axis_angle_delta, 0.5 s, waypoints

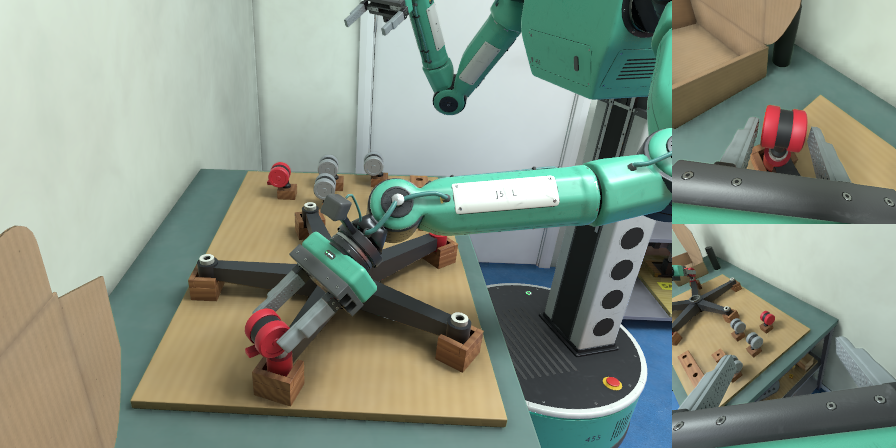R 487 -300 342, 75 49 -46, 57 -82 6, 110. L 835 539 118, 80 30 -52, 36 -93 0, 54. Base. Camera 883 1048 537, -20 -85 -48, -97 23 1

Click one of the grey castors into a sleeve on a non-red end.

right position: 0.0 0.0 0.0
left position: -0.1 -0.2 2.5; rotation: -0.24 0.96 0.18 0.3; gripper: 6.0
base: 0.0 0.0 0.0
